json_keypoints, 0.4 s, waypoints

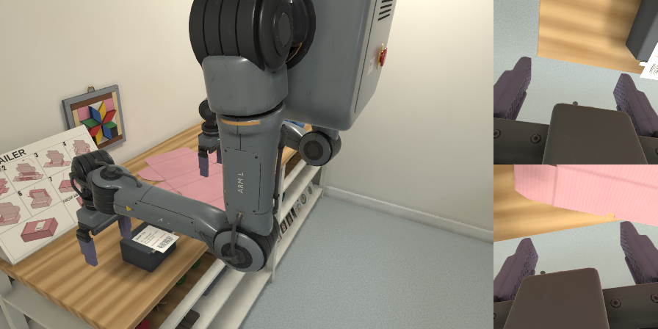R 391 -227 1025, 0 0 -100, 0 -100 0, 94. L 390 228 1024, 0 0 -100, 0 -100 0, 94. Base. Camera -168 637 1586, 39 -79 -47, -89 -46 3
{"right": {"points": [390.8, -227.2, 1145.1, 391.0, -170.3, 1025.1, 390.9, -284.3, 1025.2]}, "left": {"points": [389.6, 228.4, 1144.2, 389.6, 171.4, 1024.2, 389.6, 285.4, 1024.3]}, "base": [0.0, 0.0, 0.000]}

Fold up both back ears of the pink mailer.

{"left": {"points": [389.9, 228.1, 1144.4, 389.9, 171.3, 1024.4, 389.9, 285.3, 1024.5]}, "base": [16.9, -16.9, -0.036]}
